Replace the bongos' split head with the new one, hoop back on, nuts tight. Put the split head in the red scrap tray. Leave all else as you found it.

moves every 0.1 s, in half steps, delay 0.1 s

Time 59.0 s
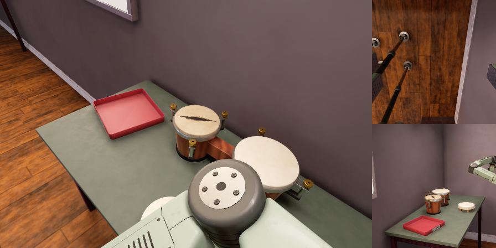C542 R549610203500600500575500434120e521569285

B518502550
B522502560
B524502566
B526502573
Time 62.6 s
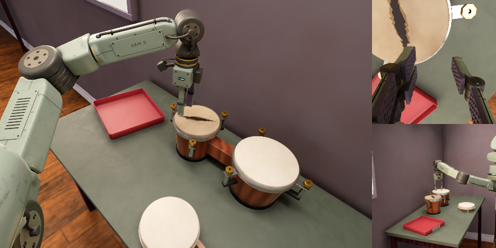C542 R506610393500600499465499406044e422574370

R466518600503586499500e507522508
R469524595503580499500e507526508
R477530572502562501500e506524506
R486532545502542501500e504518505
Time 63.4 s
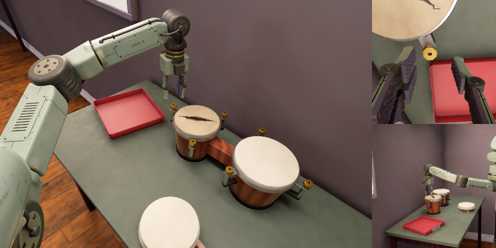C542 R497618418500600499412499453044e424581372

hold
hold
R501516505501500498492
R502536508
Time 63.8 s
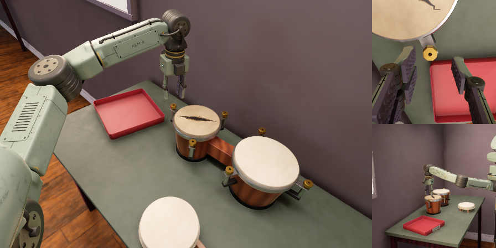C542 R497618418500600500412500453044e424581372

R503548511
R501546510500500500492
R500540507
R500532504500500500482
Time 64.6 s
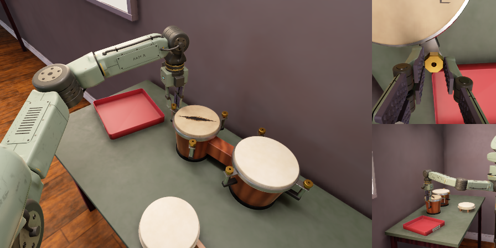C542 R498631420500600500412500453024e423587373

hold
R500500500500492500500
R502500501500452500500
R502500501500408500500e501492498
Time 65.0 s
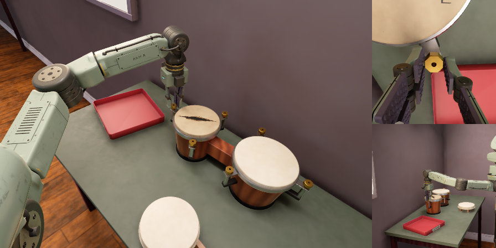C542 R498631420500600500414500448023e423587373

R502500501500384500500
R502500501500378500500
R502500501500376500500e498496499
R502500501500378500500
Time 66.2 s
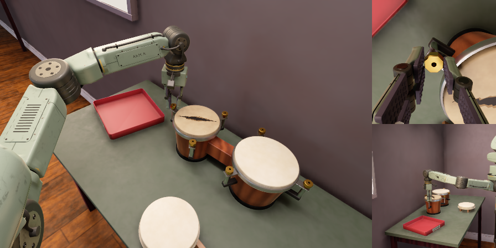C542 R498630420500600500600500497023e423583372

R500500504500376500500
R500500504500378500500e500484496
R500500504500376500500
R498500503500386500500
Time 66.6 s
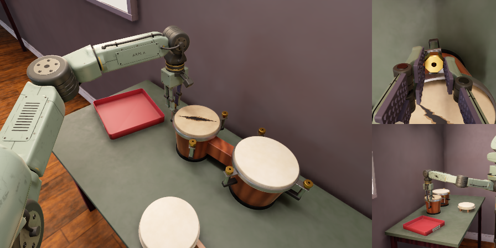C542 R498630420500600500566500575023e423581372

R498500503502428501500
R498500503500468500500
hold
hold
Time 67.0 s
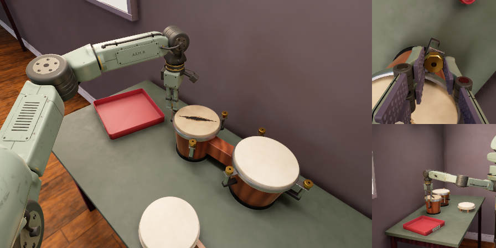C542 R498630420501600500528500596023e422580371

R499500502502506501510
R499500502502518501506e501492498
R499500502500558500500
R499498502500596500500
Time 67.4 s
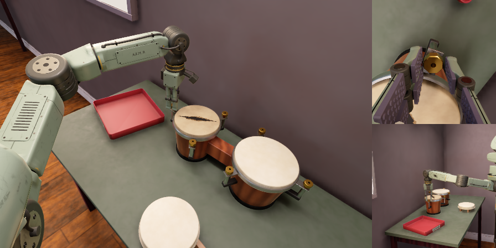C542 R498630420500600500537500593030e422579371

R500500500500616500500e501510503
R500500500500620500500
R500500500500622500500e499510502
R500502500500620500500
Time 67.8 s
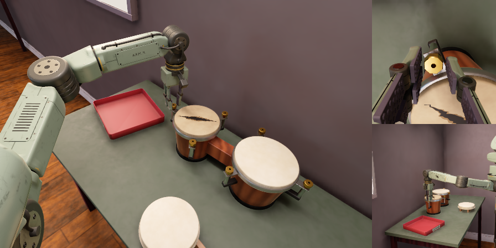C542 R498630420500600500593500536029e423581372

R500500500500620500500e500506500
R501500498500620500500
R500500500502622501500e502504501
R500500500500620500500
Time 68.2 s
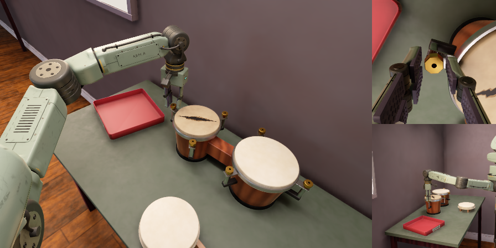C542 R498630420500600500588500452029e423583372

R500500500500620500500e497508501
R500500500500620500500
R499500502501620498500e497506501
R500502500500618500500
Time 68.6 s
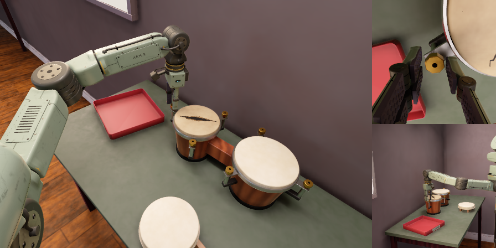C542 R498630420500600500521500402029e423585373

R500500500500620500500e498506499
R501500498500622500500
R500500500500618500500e498504499
R500500500500610500491
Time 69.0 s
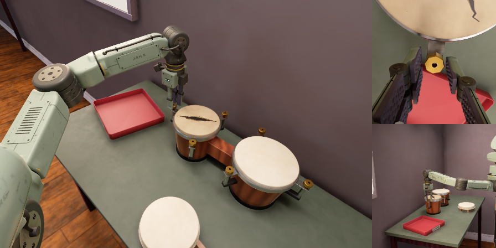C542 R498630420500600500439500421029e423587373

R500498500500566500500
R500500500500512500500
R500500500500448500500e497492498
R500500500500404500493
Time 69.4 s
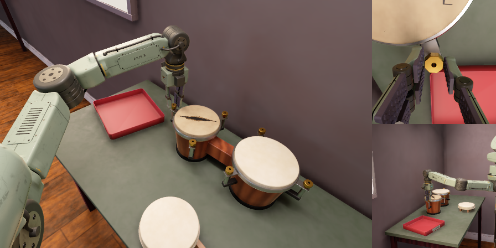C542 R498630420500600500417500445024e423588373

R502500501500386500500e497494498
R501500503500380500500
R501500503500380500500e501488498
R501500503500378500500
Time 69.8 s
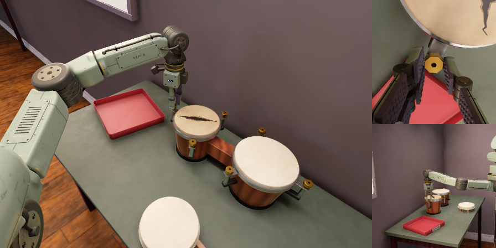C542 R498630420500600500483500402024e423586373

R501500503500378500500
R501500503500380500500e503490499
R501500503500382500500
R501500503500378500500
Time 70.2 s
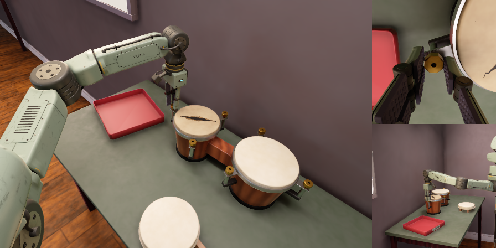C542 R498630420500600500564500423024e422585372

R501500503500380500500e503488499
R501500503500380500500
R501500503500380500500
R501500503499380502500e504488498
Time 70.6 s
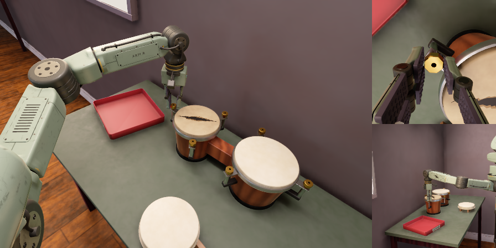C542 R498630420501600500600499499024e422583372

R501500503499380502500
R499500502500378500500e501484498
R499500502500380500500
R499500502500386500500
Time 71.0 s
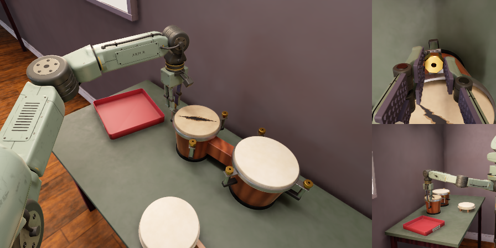C542 R498630420501600500565500576024e422581372

R499500502500430500500e503490499
R499500502500472500500
hold
hold
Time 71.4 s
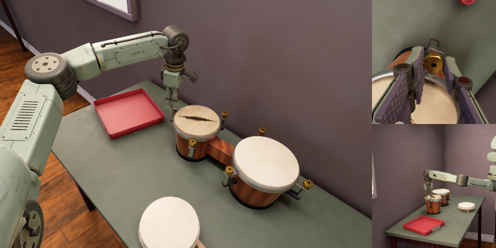C542 R498630420501600500528500596024e422579371

R499500502500506500510
R499500502500518500506
R500500500499556502500
R500500500500596500500e503506502
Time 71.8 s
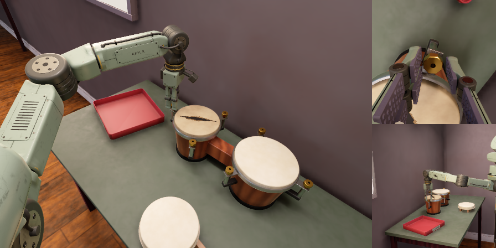C542 R498630420501600500537500593030e422579371

R502500501500616500500
R500500500500622500500
R501500498500622500500e501512503
R500502500501620498500
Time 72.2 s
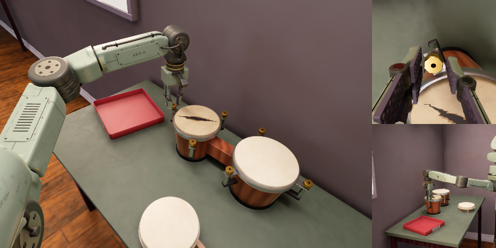C542 R498630420500600500593500536030e423582372

R500498500501622498500e499506502
R500500500500618500500
R500500500502618501500e503504502
R500502500502622501500
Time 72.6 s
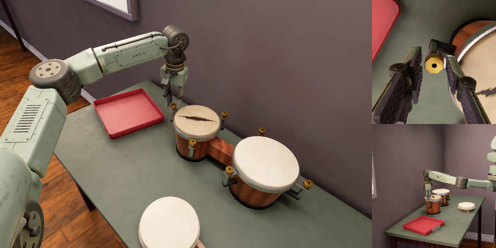C542 R498630420500600500588500452030e423584372

R500500500500620500500e500504500
R500500500500620500500
R500500500500620500500
R500500500500620500500e500504500
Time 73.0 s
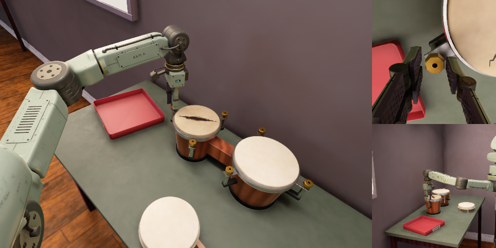C542 R498630420500600500520500402030e423585372

R500500500500620500500
R500500500500618500500
R500500500500618500500e500504500
R500500500500612500490
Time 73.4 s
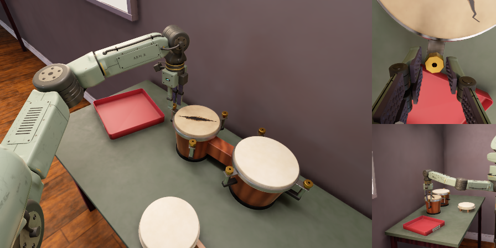C542 R498630420500600500439500421030e423587373

R500498500500566500500
R500502500500512500500
R499500502500448500500e497492498
R501500503501404498500
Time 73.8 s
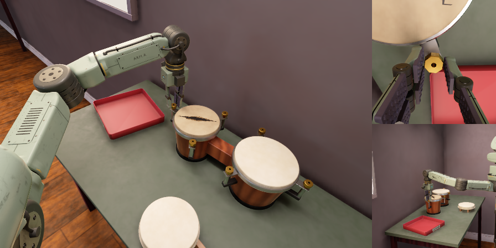C542 R498630420500600500416500446024e423587373

R501500503502382501500
R501500503502380501494e497496498
R501500503500378500500
R501500503500378500500e498488496
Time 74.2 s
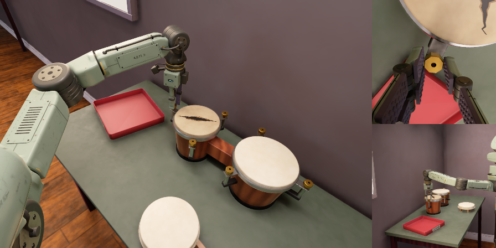C542 R498630420500600500483500401024e423586373

R501500503500380500500
R501500503500376500500
R501500503502376501500e497494498
R501500503502378501500e499484497
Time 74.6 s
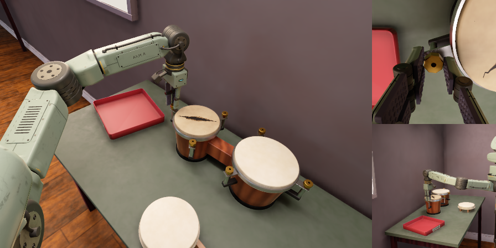C542 R498630420500600499563499423023e423585372

R501500503500378500500
R501500503500376500500
R499500502500378500500e501486498
R499500502502378501500
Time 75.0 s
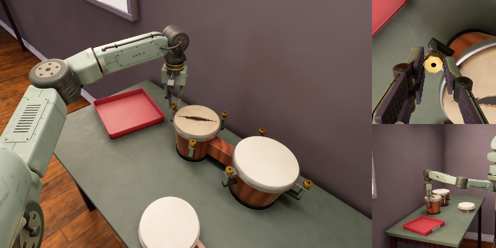C542 R498630420501600500600499498023e423583372

R499500502499376502500
R499500502499376502500e502486497
R499500502499380502500
R499500502499388502500
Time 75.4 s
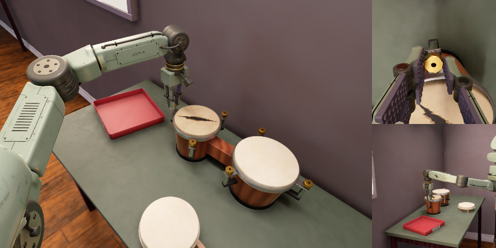C542 R498630420501600500566500575023e422581371

R499500502500424500500
hold
hold
hold
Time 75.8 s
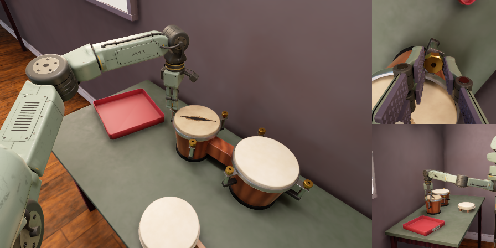C542 R498630420501600500528500596023e422580371

R500500500500506500510
R500500500500518500506
R500500500500556500500e502500501
R500500500500596500500
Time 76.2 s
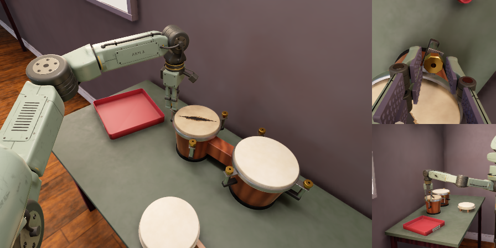C542 R498630420501600500538500593030e422580371

R500500500502616501500e501508503
R500502500500620500500
R500502500500620500500e503506502
R500500500500620500500
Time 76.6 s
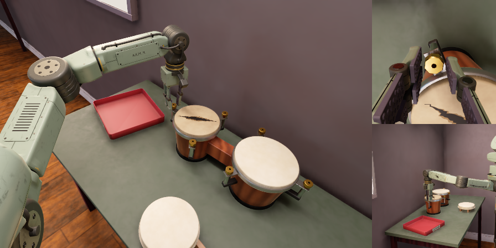C542 R498630420500600500593500536030e422582372

R500498500500622500500
R500500500500620500500e499510502
R500502500500620500500
R500500500500622500500e500502500
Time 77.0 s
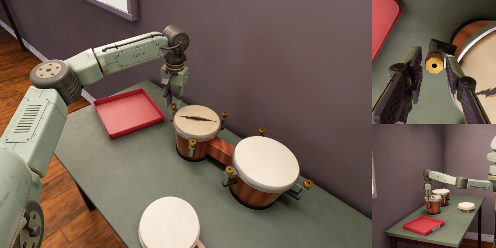C542 R498630420500600500588500452030e423584372

R501500498500620500500
R500500500501618498500e499506502
R500502500501622498500
R499500502500620500500e502504501
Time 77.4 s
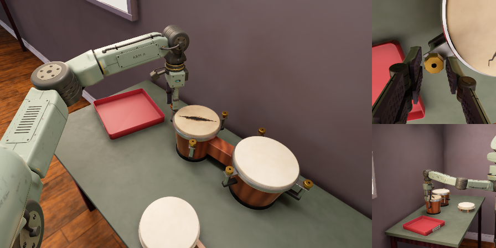C542 R498630420501600500521500402030e423585372

R500500500500620500500
R500500500502620501500e502502501
R500502500502618501500
R500500500500610500490e498504499
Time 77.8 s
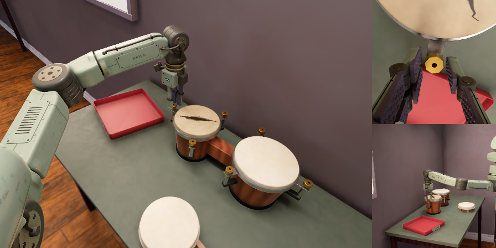C542 R498630420500600500438500421030e423587373

R500500500500566500500
R500500500500510500500
R502500501500448500500
R502498501500404500500e499492497
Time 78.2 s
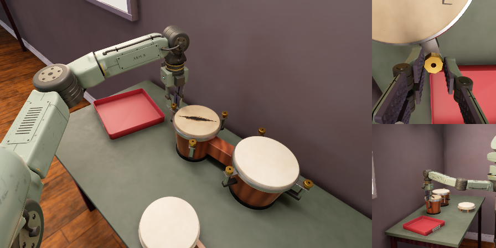C542 R498630420500600500416500445024e423587373

R502498501500382500494
R502498501500380500500
R501498503500378500500e497494498
R501498503500378500500
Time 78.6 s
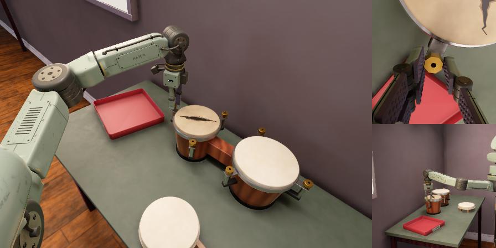C542 R498630420500600500482500402023e423587373

R501498503500376500500e501486498
R501498503500376500500
R501498503500376500500
R501498503500376500500e503488499
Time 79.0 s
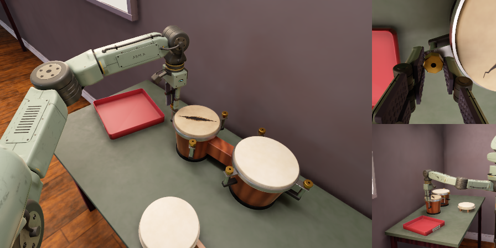C542 R498630420500600500563499423023e423585372

R501498503500378500500
R501498503502378501500
R501498503502378501500e499488497
R499498502500378500500
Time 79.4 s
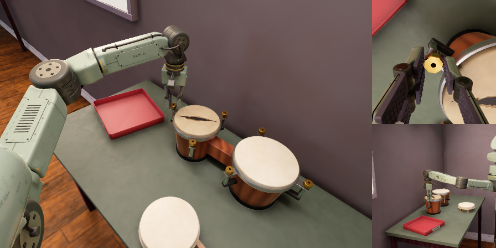C542 R498630420500600500600500499023e423584372

R499498502500380500500e499486497
R499498502500378500500
R499498502499378502500e502486497
R499498502499386502500
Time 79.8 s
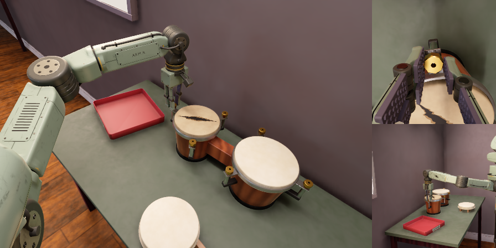C542 R498630420501600500566500575023e422581372

R499498502500426500500
R499498502500472500500
hold
hold
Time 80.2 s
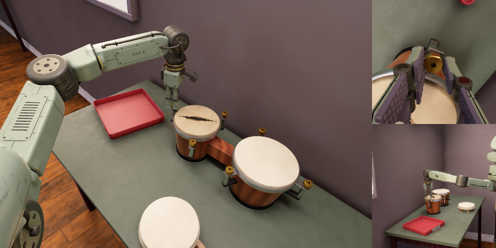C542 R498630420501600500528500596023e422580371

R499498502500506500510
R499498502500520500506
R500500500500560500500e498502499
R501502498500600500500
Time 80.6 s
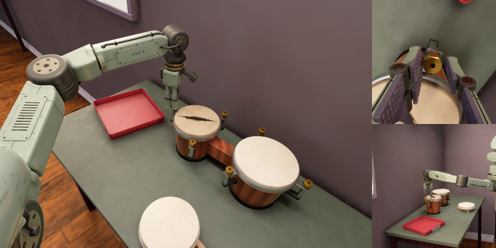C542 R498630421501600500538500592030e422580371

R501500498502618501500e503504502
R500500500500624500500
R498500499500624500500e501508503
R498502499500626500500
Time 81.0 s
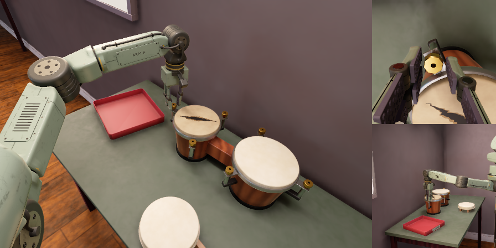C542 R498630420500600500594500533030e423582372

R500500500502626501500e497510501
R500500500500626500500
R500500500500626500500e502506501
R500500500500622500500
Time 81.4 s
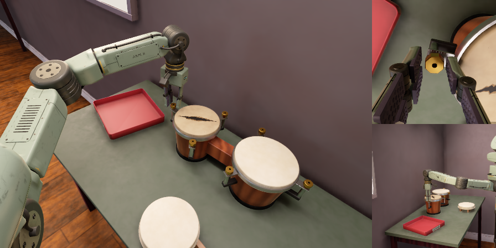C542 R498630420500600500585500447030e423584372

R500500500500626500500e500504500
R501500498500618500490
R500500500500570500500
R500500500500510500500
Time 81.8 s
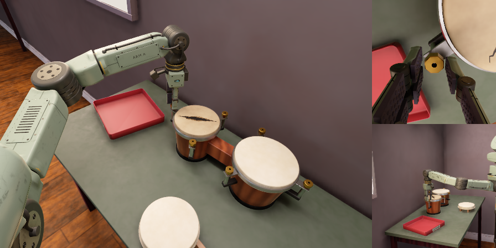C542 R498630420500600500517500401026e423585373

R500500500500446500500e497494498
R500498500500402500500
R499498502500382500493e501486498
R499498502500376500504
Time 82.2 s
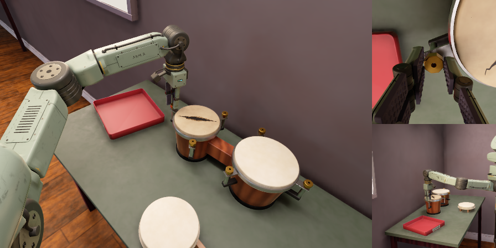C542 R498630420500600500558500418024e423585372

R499498502500374500500
R499498502500376500500e503486499
R499496502500374500500
R499496502500374500500
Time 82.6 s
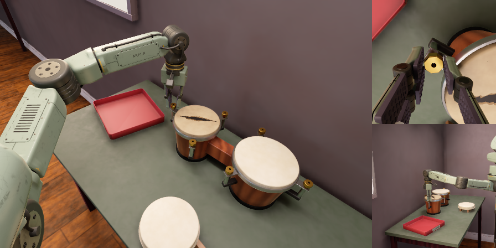C542 R498630420500600500600500494024e423583372

R499496502500376500500e501488498
R499496502500376500500
R499494502500374500500e502480497
R499494502499382502500
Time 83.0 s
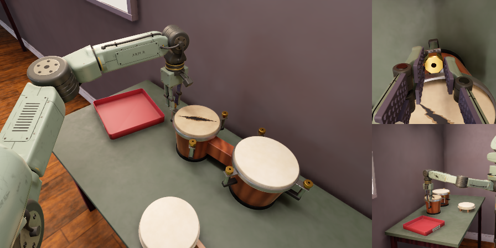C542 R498630420501600500566500575024e422581372

R500494500500426500500
R500494500502472501500
hold
hold
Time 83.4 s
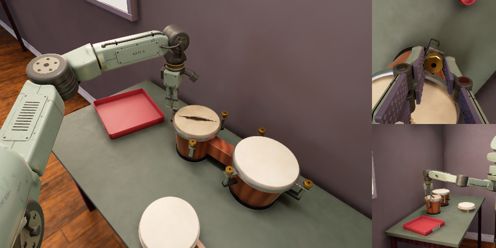C542 R498630420500600500528500596024e423580371

R500500500500500500500
hold
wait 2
R500498500500506500510
R500496500500520500506
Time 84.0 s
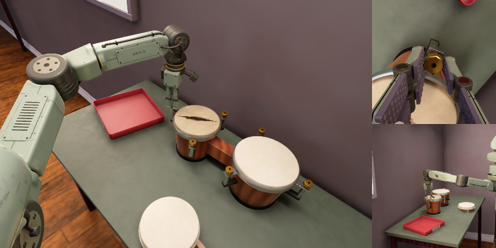C542 R498630420500600500528500596024e423580371

R500498500500558500500
R498502499500598500500e499506502
R499504497500620500500
R500502500500616500490
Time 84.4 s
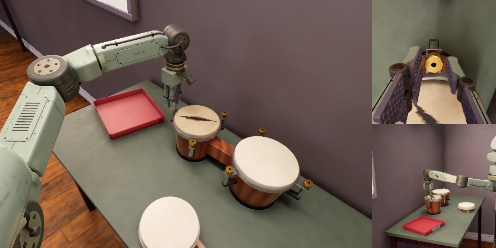C542 R498630420500600500571500571030e423581371

R500502500500570500500
R500500500500510500500
R498500499500446500500e498492499
R498498499500400500500e499484497
